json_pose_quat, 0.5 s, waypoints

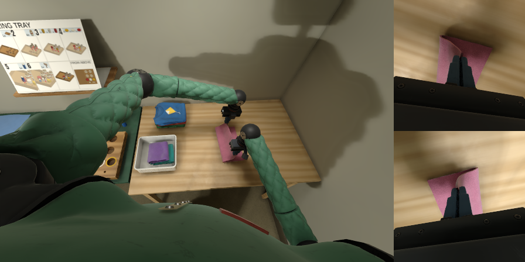R 544 -112 881, -4 12 -99, -33 93 13, 2. L 759 -37 882, -4 12 -99, 33 -94 -13, 3. Base. Camera 133 15 1678, 53 13 -84, 23 -97 0
{"right": {"position": [0.544, -0.112, 0.881], "rotation": [0.012, 0.171, -0.983, -0.062], "gripper": 0.002}, "left": {"position": [0.759, -0.037, 0.882], "rotation": [0.064, -0.984, -0.168, 0.011], "gripper": 0.003}, "base": [0.000, 0.000, 0.000]}

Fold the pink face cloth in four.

{"right": {"position": [0.563, -0.164, 0.840], "rotation": [0.020, 0.166, -0.980, -0.110], "gripper": 0.001}, "left": {"position": [0.777, -0.088, 0.840], "rotation": [0.111, -0.980, -0.167, 0.017], "gripper": 0.000}}
